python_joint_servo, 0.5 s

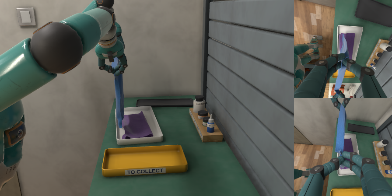R joints 146 45 -80 95 119 -54 78, 461 161 265, 9 64 -76, 99 2 14, 0, tips 0 -5 143, 12 6 145, -12 5 145. L joints 108 97 -36 94 115 -113 -141, 458 368 275, 11 -20 -97, 99 6 10, 0, tips 0 6 146, 12 -2 147, -12 -5 147. Torso joints 341. Base. Camera 497 -819 477, 7 95 -31, 100 -8 -3
right.servo_j([2.546, 0.790, -1.401, 1.651, 2.072, -0.942, 1.359])
right.gripper.move(0.000)
right.move_thumb(0.000, -0.005, 0.143)
right.move_index(0.012, 0.006, 0.145)
right.move_middle(-0.012, 0.005, 0.145)
left.servo_j([1.876, 1.699, -0.635, 1.649, 2.011, -1.976, -2.455])
left.gripper.move(0.000)
left.move_thumb(0.000, 0.006, 0.146)
left.move_index(0.012, -0.002, 0.147)
left.move_middle(-0.012, -0.005, 0.147)
torso.move(0.341)
base.move(0.000, 0.000, 0.000)

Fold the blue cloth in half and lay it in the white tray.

right.servo_j([2.533, 0.800, -1.422, 1.701, 2.027, -0.900, 1.398])
right.move_thumb(0.000, 0.004, 0.138)
right.move_index(0.012, -0.003, 0.141)
right.move_middle(-0.012, -0.003, 0.141)
left.servo_j([1.815, 1.745, -0.634, 1.708, 2.029, -1.903, -2.464])
left.move_thumb(0.000, -0.011, 0.137)
left.move_index(0.012, 0.012, 0.140)
left.move_middle(-0.012, 0.008, 0.141)
